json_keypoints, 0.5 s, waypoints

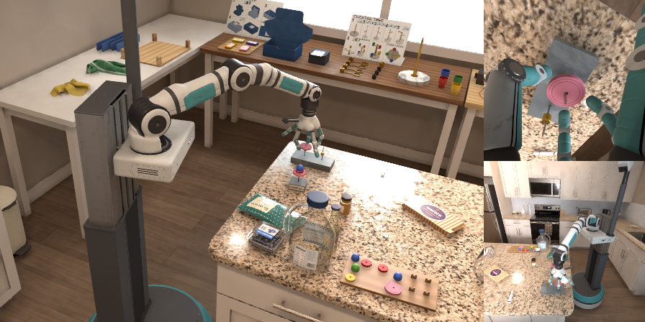R 592 505 86, 3 0 -100, 70 71 2, 64, tips 0 -40 147, 111 -36 131, 24 33 147, -24 32 147, -110 -36 132. Base. Camera 608 -1492 1204, -13 84 -52, 98 17 4
{"arm": {"points": [588.0, 504.5, 206.3, 562.6, 475.0, 85.3, 621.4, 534.5, 87.4], "thumb": [0.0, -39.6, 146.7], "index": [111.4, -36.3, 130.5], "middle": [23.7, 32.6, 146.6], "ring": [-23.5, 32.0, 146.8], "little": [-109.9, -36.0, 131.8]}, "base": [0.0, 0.0, 0.000]}

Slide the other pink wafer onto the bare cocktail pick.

{"arm": {"points": [589.8, 505.2, 233.2, 563.9, 475.1, 112.4, 623.3, 535.2, 114.2], "thumb": [0.0, -39.7, 146.7], "index": [112.2, -36.5, 130.1], "middle": [23.5, 32.6, 146.6], "ring": [-23.6, 32.3, 146.7], "little": [-111.4, -36.5, 130.4]}, "base": [0.0, 0.1, 0.000]}
